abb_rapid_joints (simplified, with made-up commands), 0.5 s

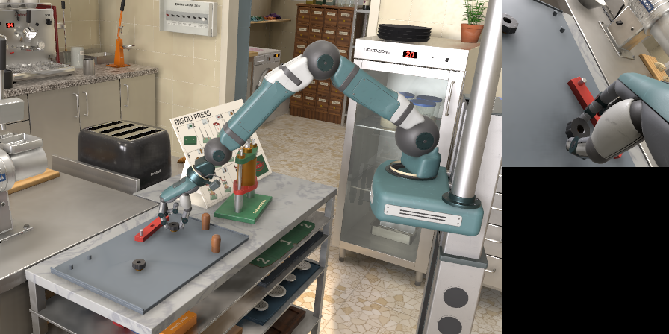R joints -22 50 91 2 0, 658 257 42, 0 0 -100, 93 38 0, 12, tips 15 28 124, 16 67 126, 7 43 65. Torso joints 708. Base. Camera 110 1444 670, 26 -91 -33, -95 -29 6
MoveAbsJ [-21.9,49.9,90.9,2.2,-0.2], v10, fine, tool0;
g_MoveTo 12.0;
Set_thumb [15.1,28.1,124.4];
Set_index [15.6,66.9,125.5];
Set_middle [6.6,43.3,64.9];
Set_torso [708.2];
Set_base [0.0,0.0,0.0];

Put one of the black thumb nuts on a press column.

MoveAbsJ [-17.5,34.7,105.0,3.5,0.2], v300, fine, tool0;
g_MoveTo 0.0;
Set_thumb [16.1,41.5,121.3];
Set_index [17.2,53.8,122.2];
Set_middle [6.6,44.4,63.2];
